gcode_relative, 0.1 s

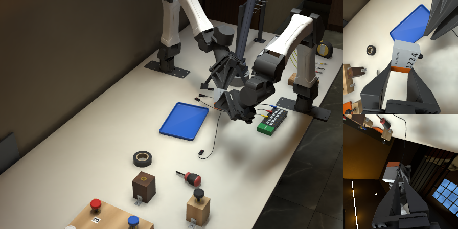R 330 72 159, 80 57 -16, -54 59 -60, 14. L 411 108 157, 10 -64 -76, -73 48 -49, 39. Camera 1594 593 1030, -71 -40 -58, -49 87 0

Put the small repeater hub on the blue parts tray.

T1 G91 G1 X-7.5 Y-8.5 Z9.3 A0.2 B-0.1 C-0.7 S13.6
T2 G91 G1 X-0.1 Y0.1 Z-0.4 A0.2 B0.0 C-0.1 S29.2
